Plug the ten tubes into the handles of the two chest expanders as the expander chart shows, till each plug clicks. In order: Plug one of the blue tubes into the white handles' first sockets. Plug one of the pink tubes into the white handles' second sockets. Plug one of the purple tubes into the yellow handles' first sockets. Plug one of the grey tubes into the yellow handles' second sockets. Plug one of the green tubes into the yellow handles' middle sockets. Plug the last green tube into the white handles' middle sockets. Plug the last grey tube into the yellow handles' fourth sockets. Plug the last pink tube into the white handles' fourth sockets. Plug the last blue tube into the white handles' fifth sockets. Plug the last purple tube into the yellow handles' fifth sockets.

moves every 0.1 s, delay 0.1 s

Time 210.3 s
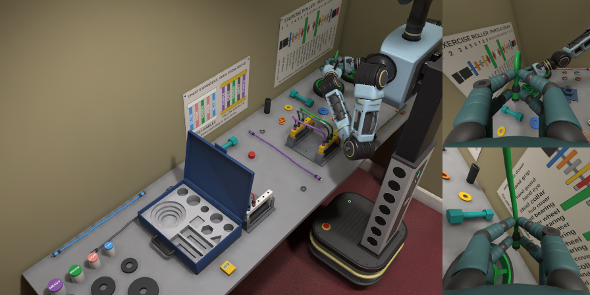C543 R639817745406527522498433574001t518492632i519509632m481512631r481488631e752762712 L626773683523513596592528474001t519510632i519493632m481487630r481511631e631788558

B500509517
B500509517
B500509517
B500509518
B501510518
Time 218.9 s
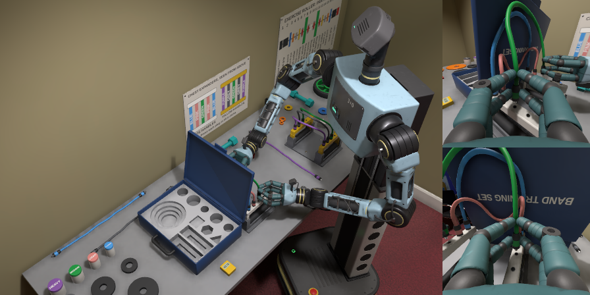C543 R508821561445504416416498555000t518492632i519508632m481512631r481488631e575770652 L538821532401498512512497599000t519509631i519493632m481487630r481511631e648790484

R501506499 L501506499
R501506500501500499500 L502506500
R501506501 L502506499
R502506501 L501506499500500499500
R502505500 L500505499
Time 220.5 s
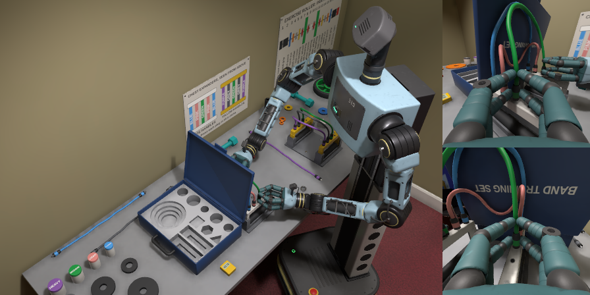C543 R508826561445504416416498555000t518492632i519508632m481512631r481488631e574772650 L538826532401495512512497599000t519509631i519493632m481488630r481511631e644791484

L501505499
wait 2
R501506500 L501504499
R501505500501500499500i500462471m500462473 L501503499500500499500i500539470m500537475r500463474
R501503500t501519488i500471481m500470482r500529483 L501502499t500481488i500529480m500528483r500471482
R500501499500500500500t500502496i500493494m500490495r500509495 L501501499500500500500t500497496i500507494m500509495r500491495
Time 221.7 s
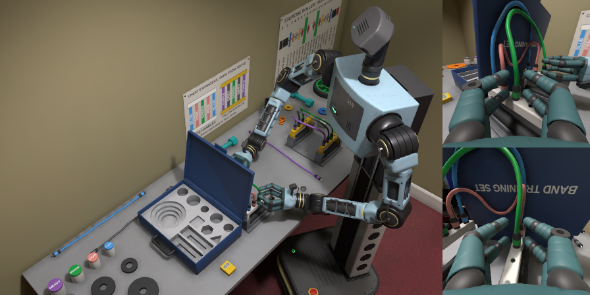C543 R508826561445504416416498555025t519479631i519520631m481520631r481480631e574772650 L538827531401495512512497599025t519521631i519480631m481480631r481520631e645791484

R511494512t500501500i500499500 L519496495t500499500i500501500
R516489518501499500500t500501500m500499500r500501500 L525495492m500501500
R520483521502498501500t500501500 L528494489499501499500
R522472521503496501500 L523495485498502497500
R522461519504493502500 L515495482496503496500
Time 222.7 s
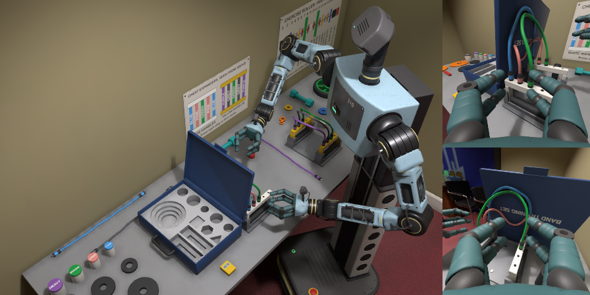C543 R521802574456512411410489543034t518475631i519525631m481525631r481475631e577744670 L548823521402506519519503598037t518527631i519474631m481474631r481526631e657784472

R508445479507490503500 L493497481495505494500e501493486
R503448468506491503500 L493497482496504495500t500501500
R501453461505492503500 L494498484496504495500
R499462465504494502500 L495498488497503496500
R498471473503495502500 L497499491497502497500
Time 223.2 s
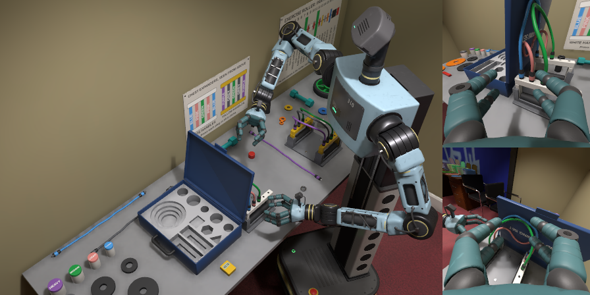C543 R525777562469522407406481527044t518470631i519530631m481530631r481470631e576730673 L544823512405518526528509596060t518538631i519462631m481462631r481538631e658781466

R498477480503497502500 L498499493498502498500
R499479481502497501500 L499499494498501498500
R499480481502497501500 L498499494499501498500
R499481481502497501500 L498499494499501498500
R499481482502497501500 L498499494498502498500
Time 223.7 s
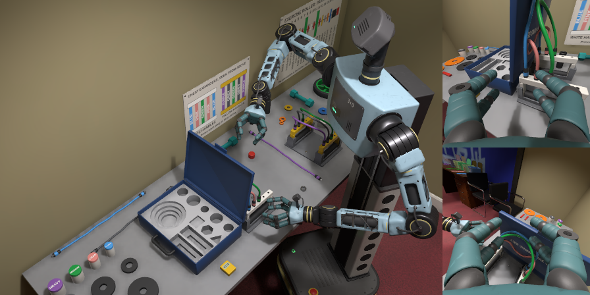C543 R524767553474525407405478521044t518470631i519530631m481530631r481470631e571732670 L543822509406522528530510595060t518538631i519462631m481462631r481538631e659781467

R499482483502498501500 L499499495
R500482484502498501500 L499499495499501499500
R500483484502498501500 L499499495499501499500
R499477478503496501500 L498498493498502498500
R498468469505495502500 L496497490497503497500e509507527
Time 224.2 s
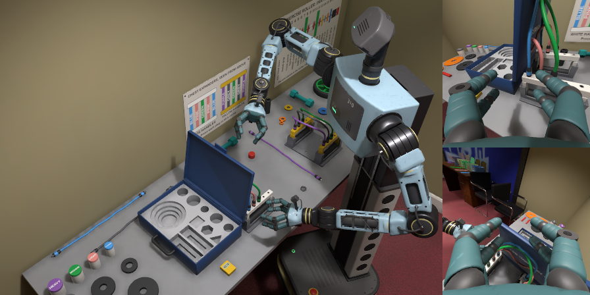C543 R523759545477527406404476517044t518470631i519530631m481530631r481470631e562724666 L542822507408525529533511594060t518538631i519462631m481462631r481538631e660781468

R497459460506494502500 L495498487496503496500
R497455456506494503500 L496498485496504495500
R497453454506493503500 L496499484496504495500
R498452453506493503500 L495499484496503495500
R498452453506493503500e499440446 L495499485496503495500
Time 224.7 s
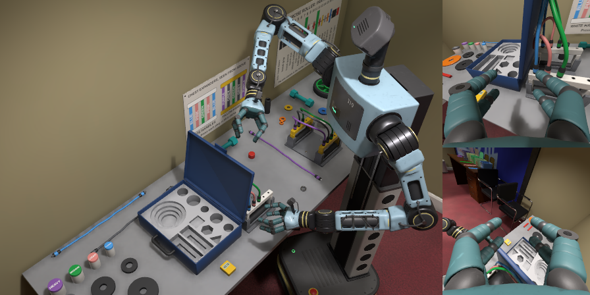C543 R522742527485534407404472505044t518470631i519530631m481530631r481470631e550701650 L539821501411533533539514591060t518538631i519462631m481462631r481538631e662783477

R498452453505493502500e508440442 L495498485496503494500
R498454456505494502500e515445442 L495498486496504495500
R499457459504494503500e519455445 L495497487496503495500
R499465467503496502500e517469456 L496498489497503496500
R499475477502497502500e512482468 L497498493
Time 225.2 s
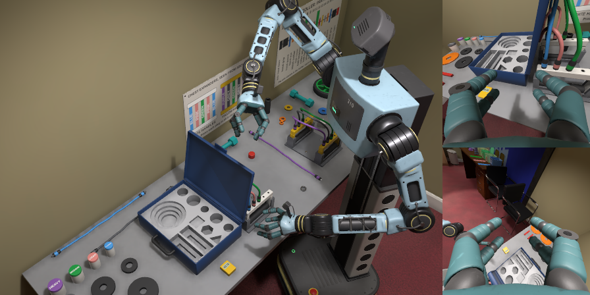C543 R521722507494542410405469492044t518470631i519530631m481530631r481470631e554676625 L537821495416542535545516588060t518538631i519462631m481462631r481538631e659784475

R500484487501498501500e506491482 L499499496499501499500
R500492495
hold
hold
hold
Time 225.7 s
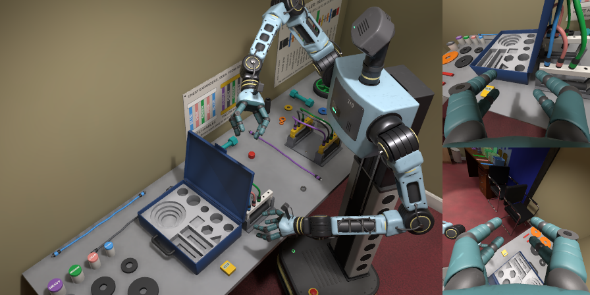C543 R520717502495544410406469490044t518470631i519530631m481530631r481470631e558670616 L536821493417543536546516587060t518538631i519462631m481462631r481538631e657784474

hold
hold
L500499501
R501500502 L500499502
hold
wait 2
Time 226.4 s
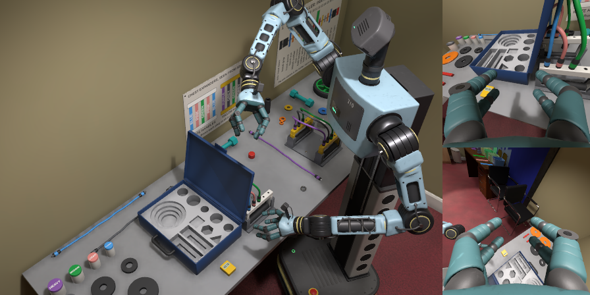C543 R520717502495543410406468490044t518470631i519530631m481530631r481470631e558671617 L536821493417543536546516587060t518538631i519462631m481462631r481538631e657784474

hold
B502501498
B509506492
B520513483
B530519475
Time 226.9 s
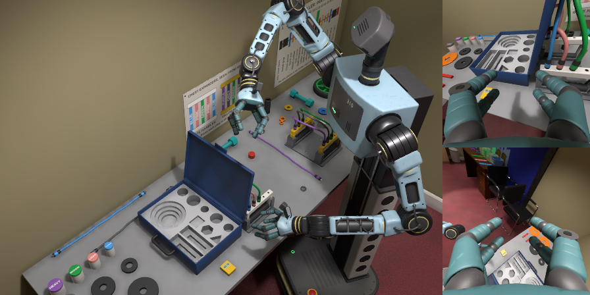C543 R519717503494543410406468491044t518470631i519530631m481530631r481470631e557671616 L535820494417543536547516587060t518538631i519462631m481462631r481538631e655785472

B539523468
B546527462
B551530457
B554532454
B555532454
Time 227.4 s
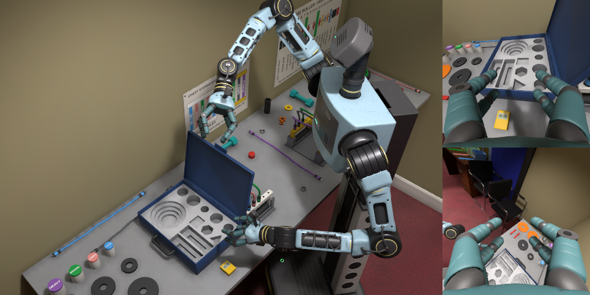C543 R491717499481543412405468504044t518470631i519530631m481530631r481470631e547671607 L505821488424543548559516579060t518538631i519462631m481462631r481538631e626785452

B554532455
B550530458
B544526462
B537522469
B528517476
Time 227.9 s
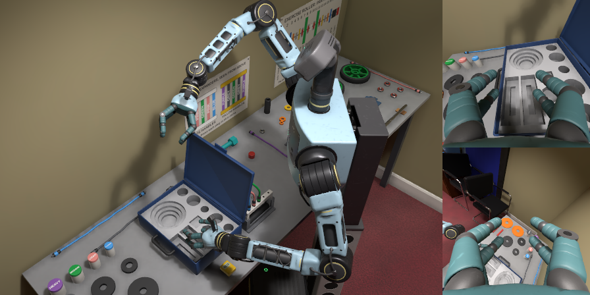C543 R461718500468544416407469519044t518470631i519530631m481530631r481470631e533671598 L473821487433543560571516569060t518538631i519462631m481462631r481538631e586784432

B518511484
B508505493
B505506495
B509513489
L500500499 B516522479
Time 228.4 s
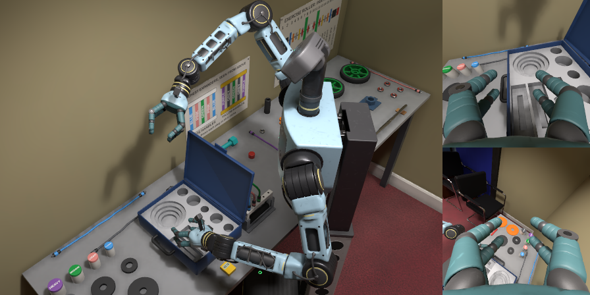C543 R454717502463543417408468524044t518470631i519530631m481530631r481470631e529670595 L465820488435543563574517565060t518538631i519462631m481462631r481538631e572784427

B524531471
B530539464
B535545459
B538548455
B539550453
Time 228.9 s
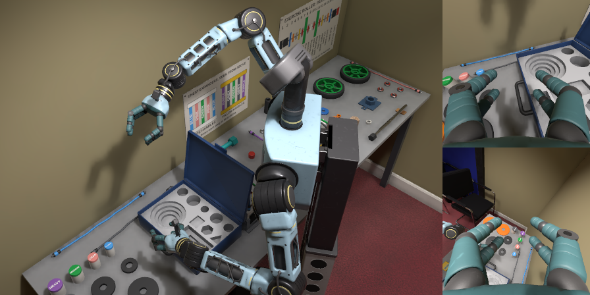C543 R435717499453544423412469535044t518470631i519530631m481530631r481470631e523671584 L445821484444543571582516555060t518538631i519462631m481462631r481538631e546784412

B539550453
B537548455
B534544458
B530538464
B524531471
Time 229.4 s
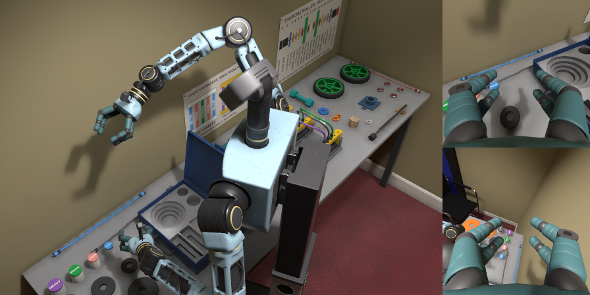C543 R411717500441544432419469550044t518470631i519530631m481530631r481470631e512671569 L418821483457543579590516540060t518538631i519462631m481462631r481538631e506784395

B517523479
B510513487
B504507494
B503511492
B506523483
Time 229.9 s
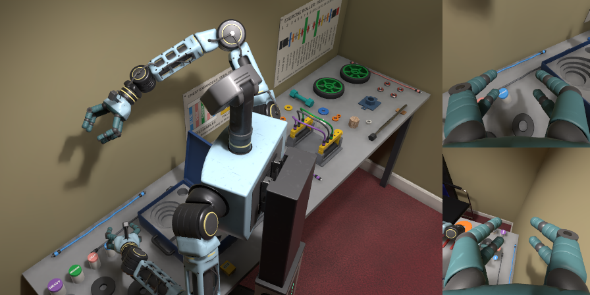C543 R404717502437543436422468555044t518470631i519530631m481530631r481470631e508671564 L410821485462543582592516535060t518538631i519462631m481462631r481538631e489784390

B510536473
B513545466
B514550462
B514550462
B513546465
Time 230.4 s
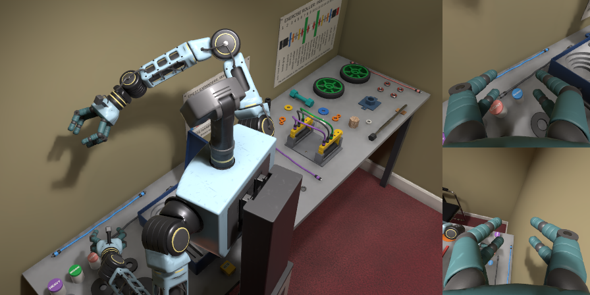C543 R394717499431544442428469562044t518470631i519530631m481530631r481470631e503671549 L398821481470543585595516525060t518538631i519462631m481462631r481538631e466784379

B511537471
B507526480
B503512491
hold
B500500500
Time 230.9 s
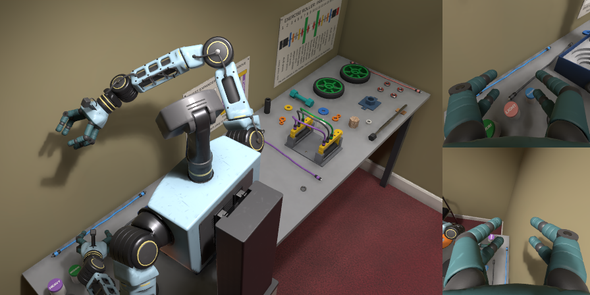C543 R385717497426544449434469569044t518470631i519530631m481530631r481470631e500671538 L388821479478543588597516516060t518538631i519462631m481462631r481538631e447785372

B501502498
B501503497
B501504497
B501505497
B502506496
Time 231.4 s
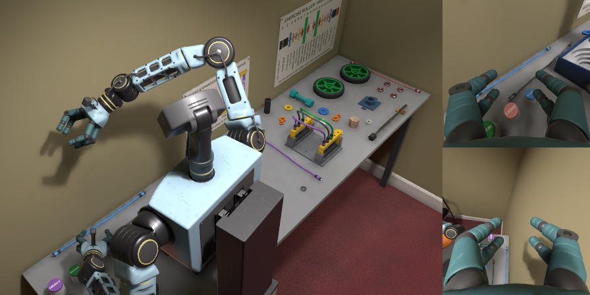C543 R385717498425543449435469569044t518470631i519530631m481530631r481470631e499671537 L388821480479543588597516516060t518538631i519462631m481462631r481538631e445784371

B502506496
B502507495
B501507494
B502508494
B502509494
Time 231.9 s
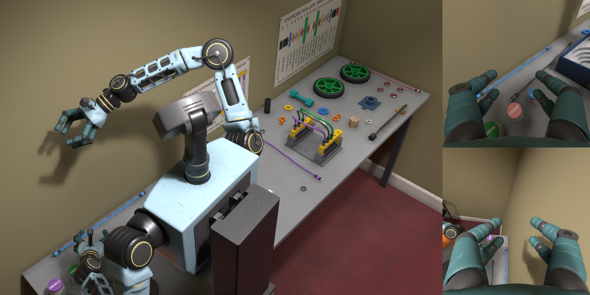C543 R384717498425543451436469570044t518470631i519530631m481530631r481470631e498671535 L386821480480543588598516514060t518538631i519462631m481462631r481538631e441784370

B502509493
B503509492
B503510492
B503510493
B502510493
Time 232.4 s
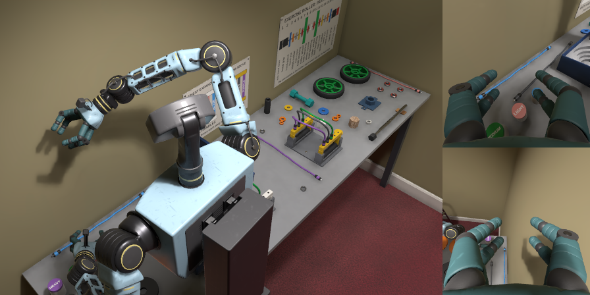C543 R381717498423543453438469572044t518470631i519530631m481530631r481470631e496671531 L382821479483543588598516511060t518538631i519462631m481462631r481538631e435784368

B503510492
B503511492
B503511492
B502510492
B502510493
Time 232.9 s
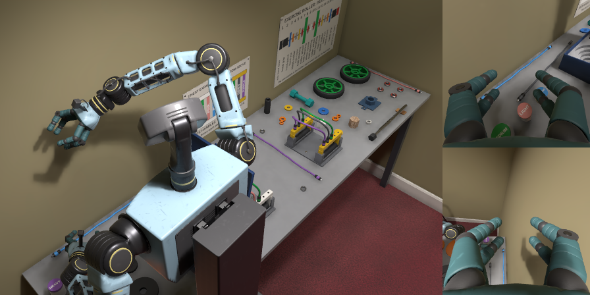C543 R378717497422543455440468574044t518470631i519530631m481530631r481470631e494671528 L379821479486543589598516508060t518538631i519462631m481462631r481538631e428784367

B502510493
B503509493
B503508493
B502508494
B502508494
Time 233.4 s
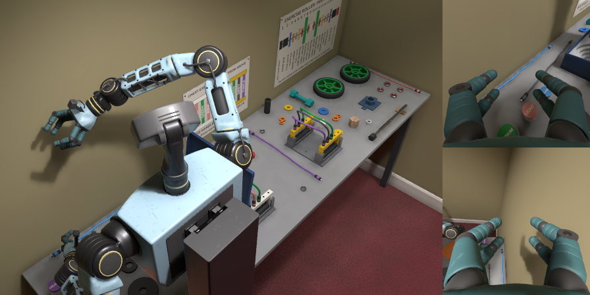C543 R375717497421543458442468575044t518470631i519530631m481530631r481470631e492671525 L376821479488543589599516506060t518538631i519462631m481462631r481538631e422784365

B502507495
B502506495
B501506496
B501505496
B501504497
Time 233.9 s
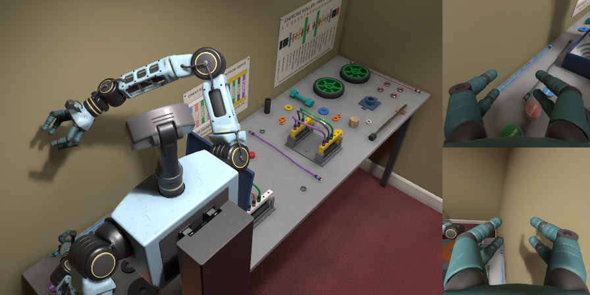C543 R373717497420543459444468576044t518470631i519530631m481530631r481470631e491671522 L374821479490543590599516504060t518538631i519462631m481462631r481538631e418784364

B501503498
hold
B500501499
hold
hold
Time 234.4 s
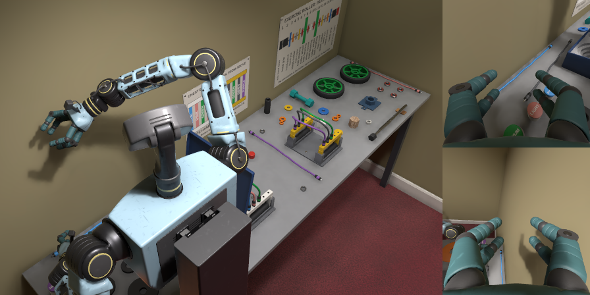C543 R373717497420543460444468577044t518470631i519530631m481530631r481470631e490671521 L373821479490543590599516503060t518538631i519462631m481462631r481538631e416784364

hold
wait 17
R500501499500500501500
R498505497499501503500
R496510496497502506500
R495516497497504508500
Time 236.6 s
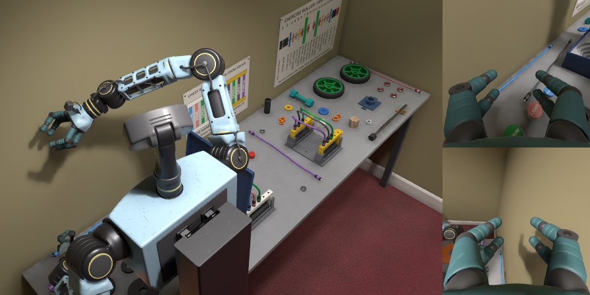C543 R372718496418541460445468577044t518470631i519530631m481530631r481470631e490672522 L373821479490543590599516503060t518538631i519462631m481462631r481538631e416784364

R496521501497507508500
R500527507498510507500
R506534515500513504500e507559540
R515543523503515498500e512567538
R526553529507515491500e519572533
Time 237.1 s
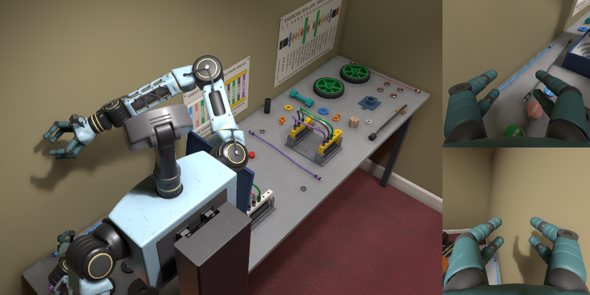C543 R371729499410532471460466585044t518470631i519530631m481530631r481470631e490689538 L373821479490543590599516503060t518538631i519462631m481462631r481538631e416784364

R539561532510513484500e528572526
R550565532512510479500e533568517
R559566528513505474500e535559509
R563563522512500472500e537547503
R563556516511497473500e533538498
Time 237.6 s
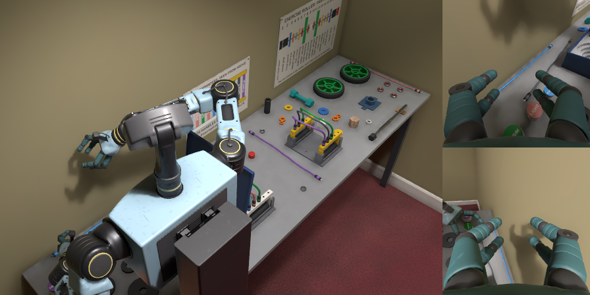C543 R390757514420559492464462585044t518470631i519530631m481530631r481470631e503719549 L373821479490543590599516503060t518538631i519462631m481462631r481538631e416784364

R558546510509495476500e529528496
R547534506507494480500e522520496
R533522503504495486500e513512496
R517511501502497492500
hold
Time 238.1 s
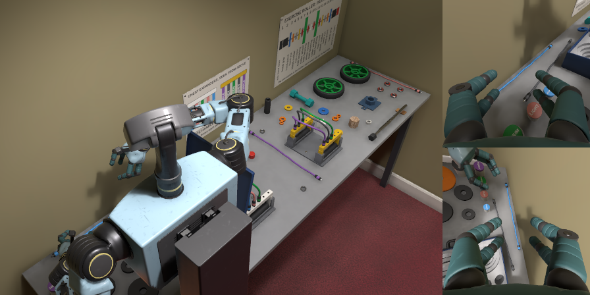C543 R412775519441581495447466577044t518470631i519530631m481530631r481470631e516732547 L373821479490543590599516503060t518538631i519462631m481462631r481538631e416785364

hold
R500499499
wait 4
R500499499
hold
R500499499
